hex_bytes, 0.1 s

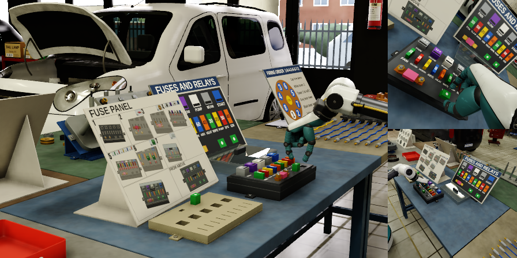R 305 367 1492, -2 100 0, -82 -2 57, 15, tips 15 26 124, 15 68 125, 7 43 69, -10 40 62, -22 39 58. Base. Camera 457, 0 19 98, 100 -1 0

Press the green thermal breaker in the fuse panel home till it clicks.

7F77C580B800800800D9B800800800800800800800800800800800800800800800800800800
